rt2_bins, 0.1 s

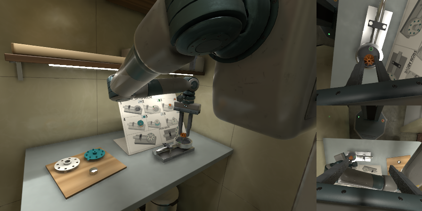R 355 36 433, -1 -1 -100, 1 100 -1, 128. L 435 -112 96, 0 0 -100, 88 47 0, 31. Base. Camera -113 429 406, 81 -54 -22, -54 -84 8

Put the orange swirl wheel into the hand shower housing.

0 128 128 128 128 128 128 0 128 128 126 128 128 128 255 128 128 128
